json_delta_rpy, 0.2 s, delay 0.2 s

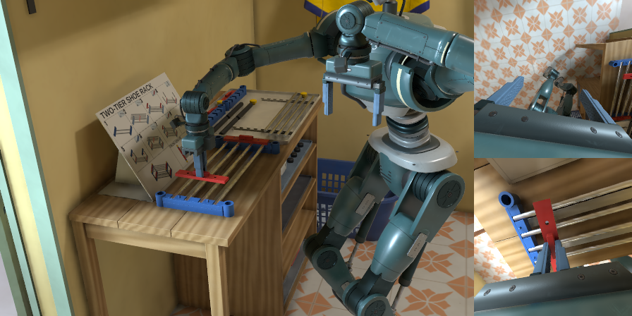R 549 -115 90, 0 0 -100, -69 -72 0, 11. L 300 279 352, -1 0 -100, 48 -88 0, 110. Base. Camera 898 1272 784, -29 -86 -42, -94 34 -5

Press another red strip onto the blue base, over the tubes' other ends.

{"right": {"position": {"x": 0.4, "y": 1.3, "z": -0.2}, "grip": 0.00}}
